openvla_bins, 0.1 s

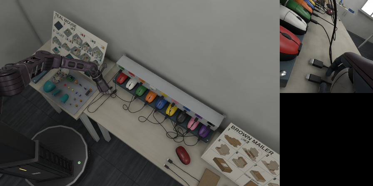R -201 -17 1435, 14 35 93, 49 79 -37, 8, tips 15 25 91, 15 54 92, 6 36 62, -8 33 55, -18 32 50. Base. Camera 1293, 2 -43 -90

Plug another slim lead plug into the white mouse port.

128 128 128 128 128 128 20 128 128 128 128 128 128 128 128 128 128 128 128 128 128 128 128 128 128
